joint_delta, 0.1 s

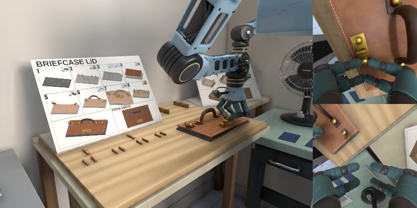R joints 92 69 -120 132 -109 69 -76, 331 -240 149, 0 0 -100, 79 -62 0, 19, tips 19 -17 109, 19 18 109, -19 18 109, -19 -18 109. L joints 38 8 -91 100 -142 91 74, 246 -60 44, 0 0 -100, 95 -31 0, 9, tips 19 13 108, 19 -13 108, -19 -6 108, -19 6 108. Torso joints 829. Base. Camera -135 660 314, 72 -64 -26, -67 -75 -1

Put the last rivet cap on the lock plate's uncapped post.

R500500500500500500500501t500500500i500500500m500499500r500500500 L498501498497498496499491t500498499i500504497m500504497r500496497 B500500500
